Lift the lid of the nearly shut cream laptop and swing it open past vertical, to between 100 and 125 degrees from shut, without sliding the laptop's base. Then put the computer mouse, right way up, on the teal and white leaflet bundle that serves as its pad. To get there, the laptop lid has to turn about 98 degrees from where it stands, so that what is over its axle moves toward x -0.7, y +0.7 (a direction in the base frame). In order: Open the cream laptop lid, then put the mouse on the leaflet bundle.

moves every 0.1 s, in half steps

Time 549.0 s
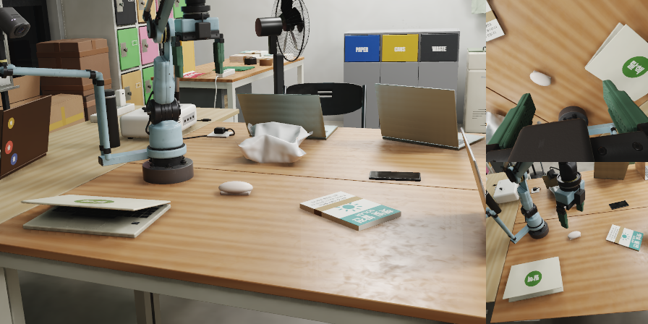C515 R470545617500600500411500454094

hold
R479516496501494498500
R446544488504484498500
R424562483505478496500
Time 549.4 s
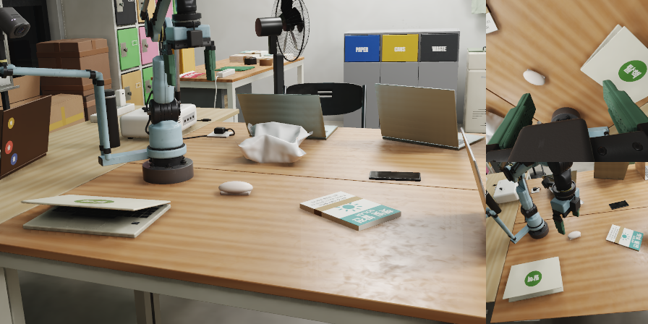C515 R463551615501600502415502447094

R416564483505476496500
R415564482505474496500
R417564481505474496500
R417564481504476498500
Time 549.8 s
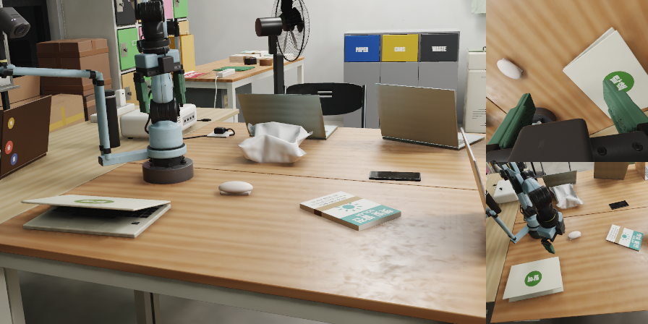C515 R446564611504600506426507433094

R416564483504476498500
R415566482506476499500
R417564481506476499500
R417564481505474496500
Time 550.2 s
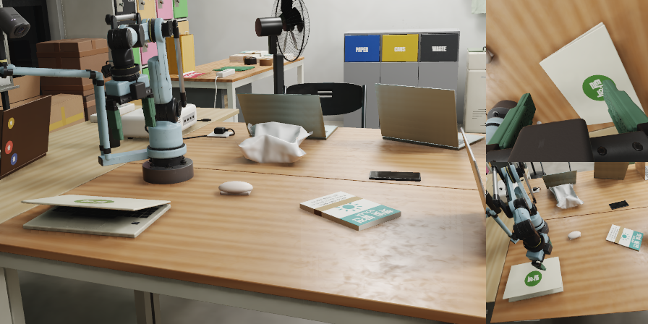C515 R428578607505599510440511421094

R416566483505474496500
R416566483504476498500
R417568481504476498500
R419568482505476496500
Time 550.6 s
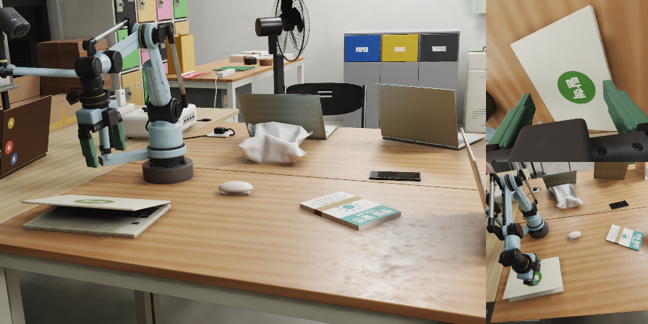C515 R410593603506599514455516412094

R422568484505476496500
R427570485504476498500
R437570487504478498500
R459552491503484499500
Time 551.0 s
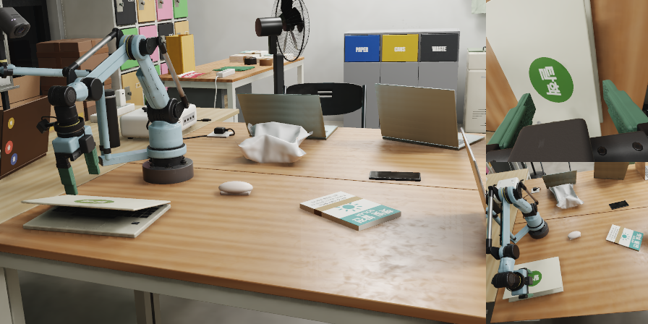C515 R396607600506598519471520406094

R482524496
hold
hold
R502504501502500501500
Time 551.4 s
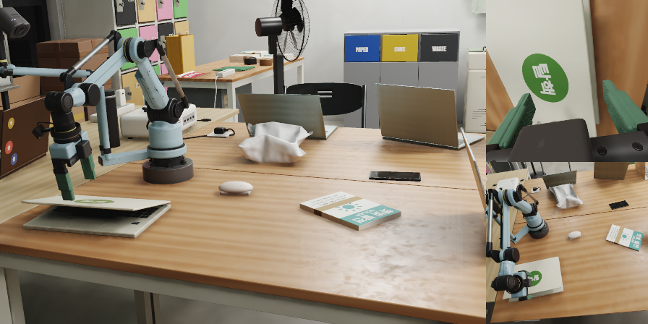C515 R395609600506598519472520406094

R502528501508500498500
R501552503513500494500
R502558508518500495500
R505552515520500494500
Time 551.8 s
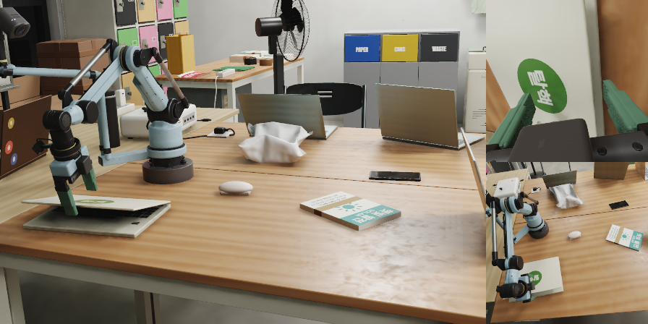C515 R395619601508595529473530409094

R508536521520500494500
R509516527515500495500
R508486521508500498500
R505460515
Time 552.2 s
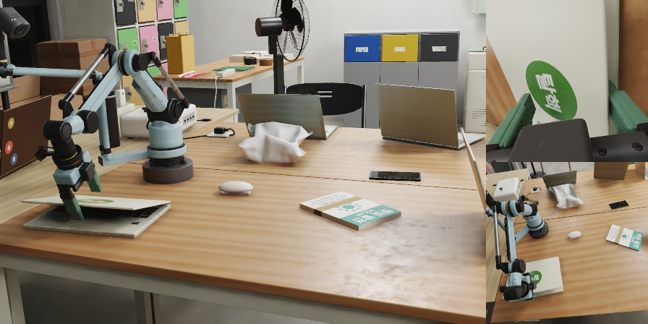C515 R397620606511592538474539412094

R504444512
R505436518
R507428526
R509420534
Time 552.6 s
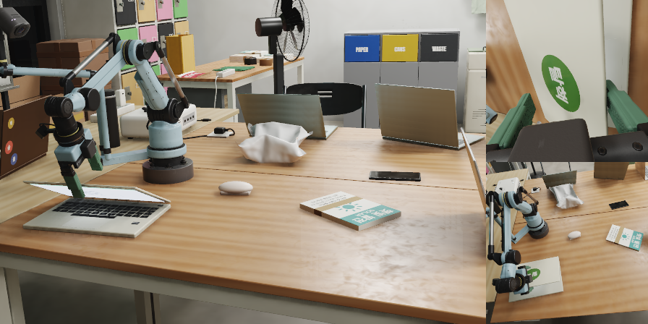C515 R398606610511592538474539412094

R514414549
R518412561
R521416572
R524424581497500501500
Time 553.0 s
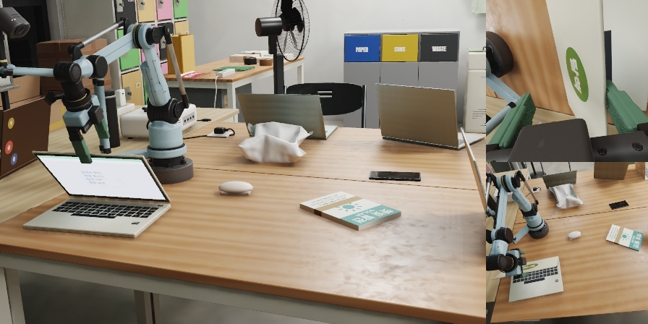C515 R402588624511592537474539412094

R526438590494500501500
R529452596492500502500
R532468600491500504500
R531482605489500503500
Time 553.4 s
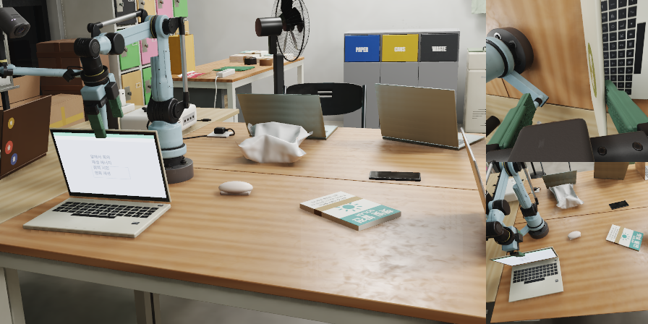C515 R408579644509595531473532409094

R532498607492500502500
R530512602492500502500
R527520588492500502500
R523522573494500501500
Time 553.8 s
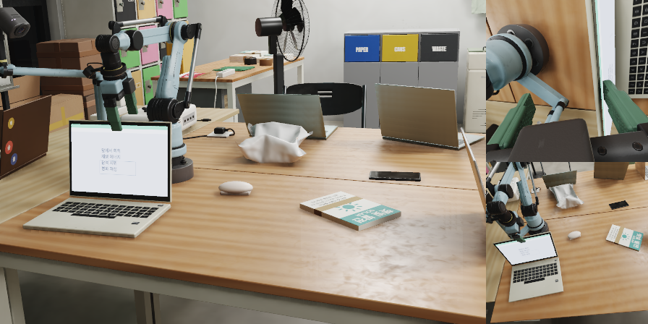C515 R414581664507597523472524407094

R513514543
R504506517
hold
R500500500
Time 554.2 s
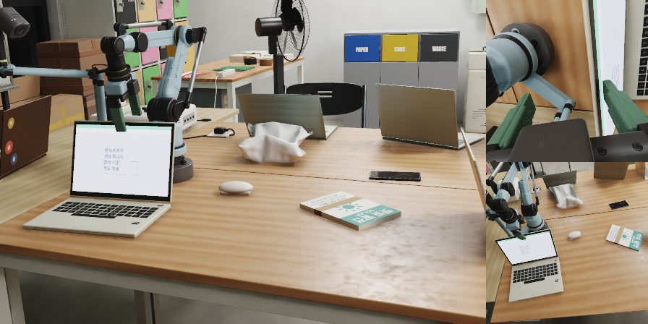C515 R415583667507597523473524407094

R501494498500500500500
R501466491499500502500
R504440479496498502500
R527440458492496502500
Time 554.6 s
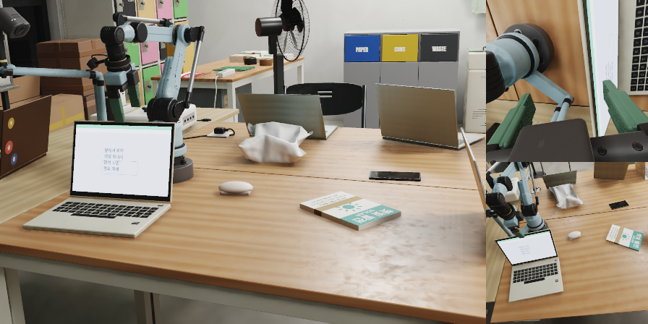C515 R416574664506598521473522406094

R553456441489496503500
R576484439486496503500
R587510444486496500500
R594532455485496498500
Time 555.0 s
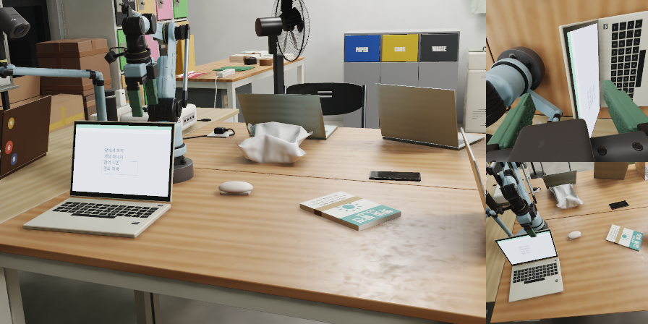C515 R432572652504599512476513404094

R595544470484498495500
R592556485485498493500
R591564494486498491500
R587568505489498491500
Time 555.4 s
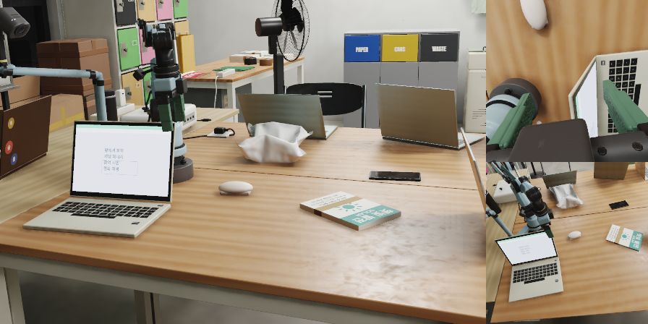C515 R451584649507600503478504403094

R583570514490498489500
R579574521491496487500
R577576525492496486500
R572580529492498486500
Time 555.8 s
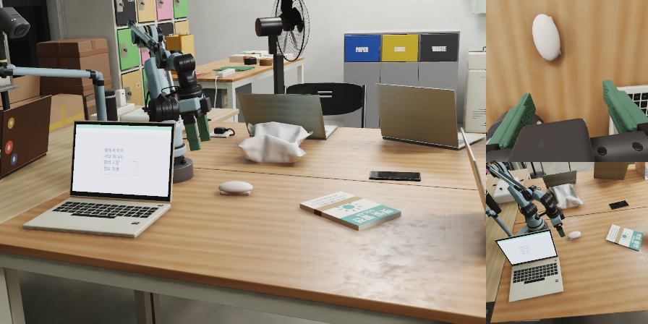C515 R467599654515599497480500402094

R565580532495498485500
R558580527498498485500
R548572521500498486500
R528546513
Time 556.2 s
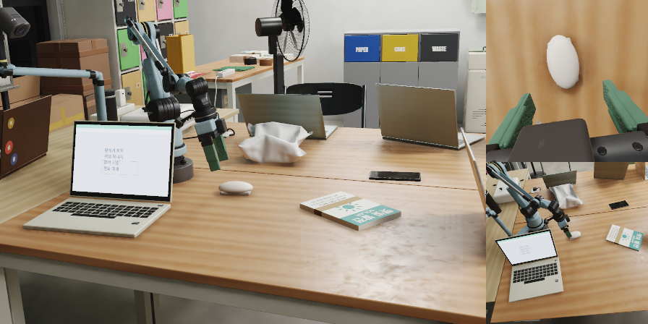C515 R479615659525597495482500402094

hold
R502502501
hold
R503504499
R517526496498498499500
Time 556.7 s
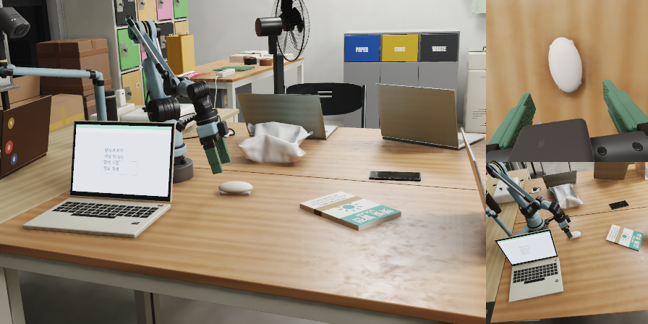C515 R479616659525597495482500402094

R531550491498494499492
R537562490
R533558492502498501487
R525548497
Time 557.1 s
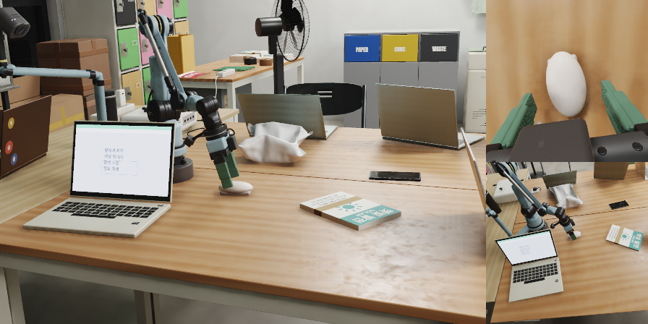C515 R486627657525597496484500401083

R518538497
R510522499
hold
hold
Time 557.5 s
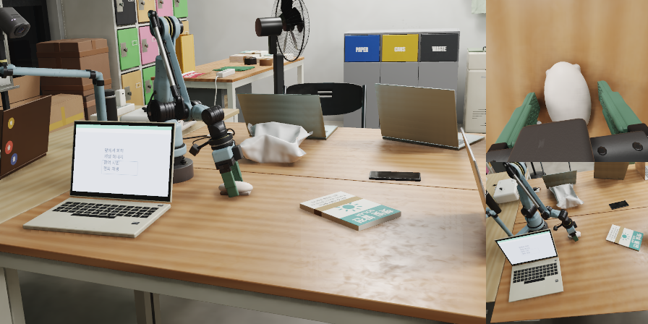C515 R489632657525597496484500401081

R500500500500500500461
hold
hold
hold
hold
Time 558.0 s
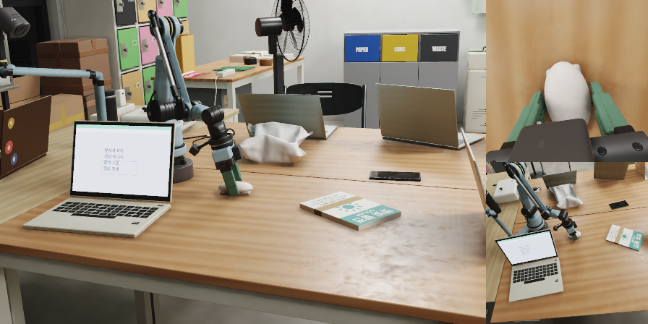C515 R489633657525597496484500401063

hold
hold
hold
R516468489500506500500
R535440475500514500500
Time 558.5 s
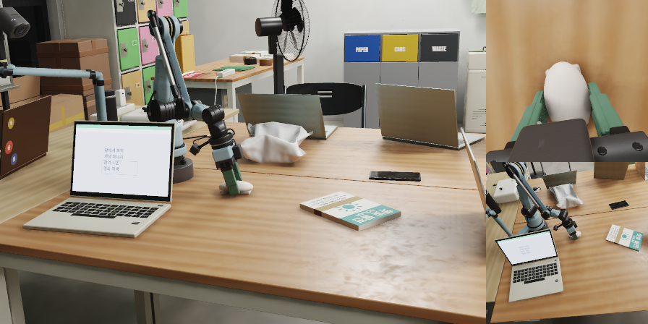C515 R490630656525597496483500401056

R559442462500522500500
R580462448499526497500
R591476442499528497500
R592484440498528499500
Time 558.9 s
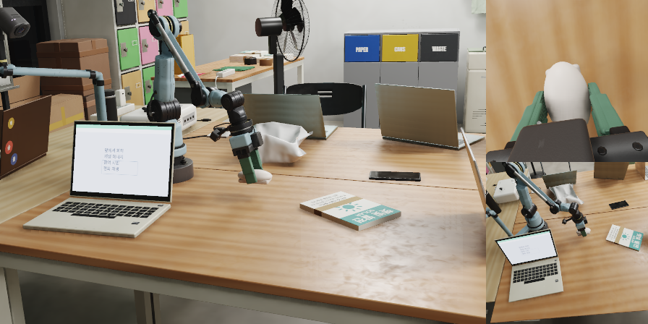C515 R505621646524597492466500406056

R593490438498530499500
R593492438500528500500
R593494438501528498500
R593498438498528499500
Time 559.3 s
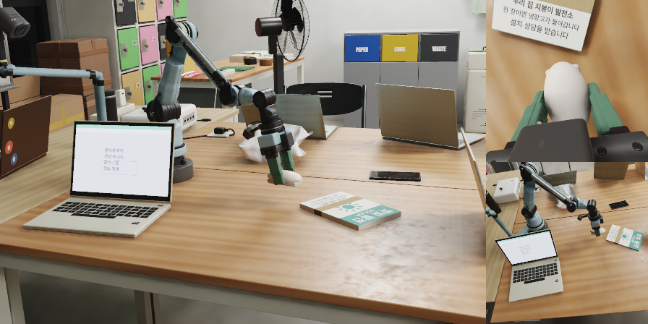C515 R524619634521597487447500415056

R593500438498528499500
R593502438498528499500
R592506440499528497500
R591510442498528499500
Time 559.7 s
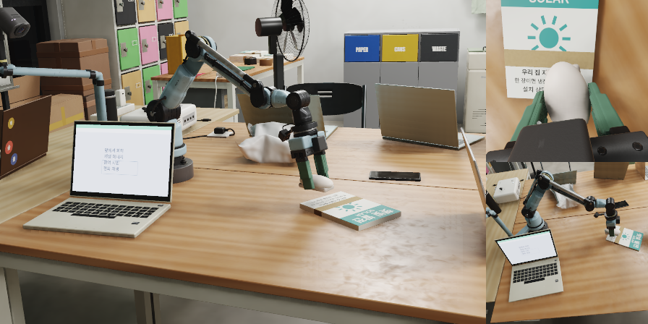C515 R544620621518597482431500428056

R582514445500526500500
R570518452500522500500
R549526467499518497500
R529530480499512497500
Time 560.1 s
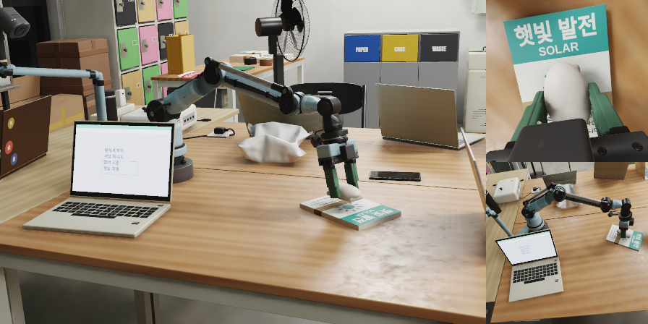C515 R559624611515597480420500440056

R514530490498506499500
R505526496
R500516500
hold
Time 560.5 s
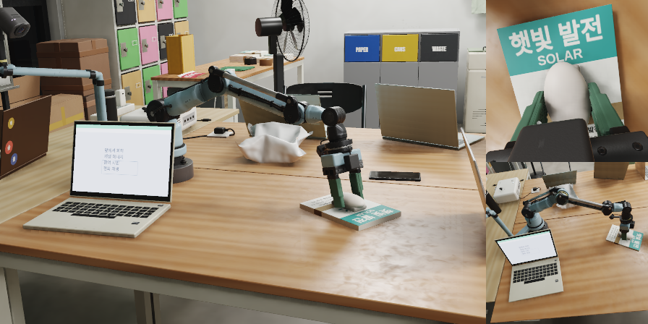C515 R560629610515597479418500442056

hold
hold
R500500500500500500525
hold
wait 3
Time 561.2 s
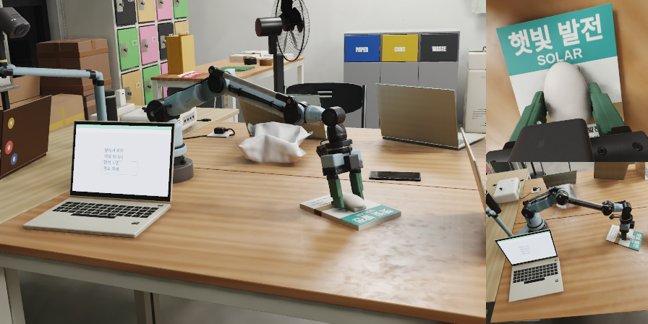C515 R560629610515597479418500442066

hold
hold
hold
R496484502500500500506
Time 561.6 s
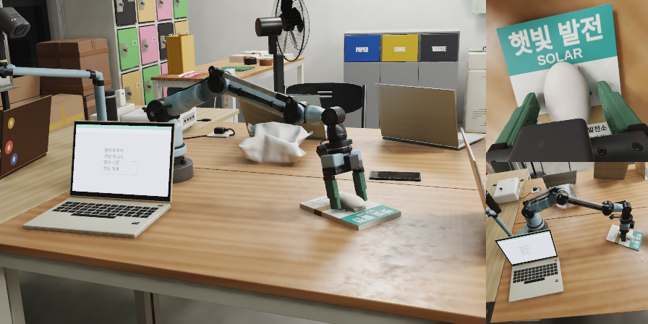C515 R560629610515597479418500442081

R492458509
R489432514500500500507
R484416518
R477408521
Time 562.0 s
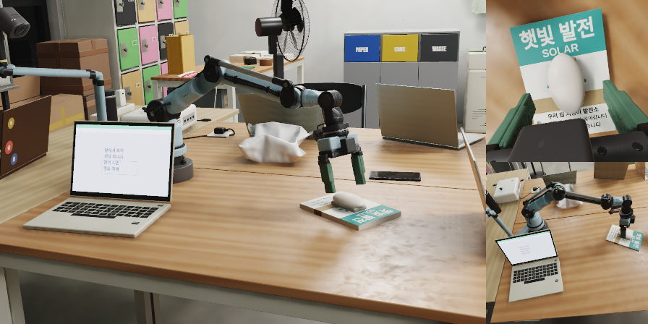C515 R558616613515597479418500442094

R475406522
R479428518
R490466508
R499492502
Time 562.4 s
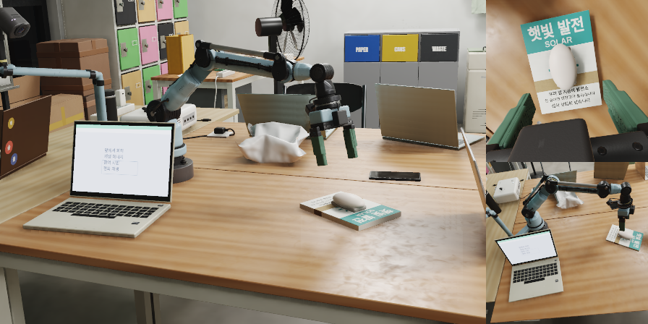C515 R554602616515597479418500442094

hold
hold
hold
hold
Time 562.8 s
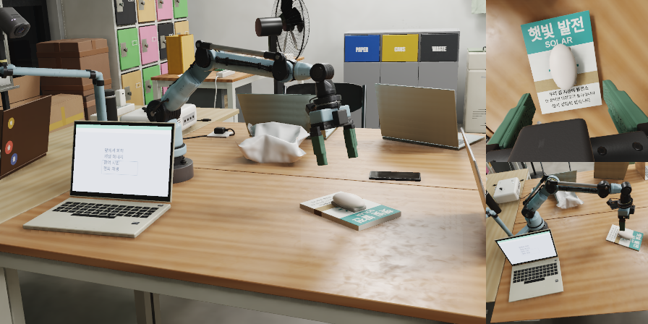C515 R554602616515597479418500442094

hold
hold
hold
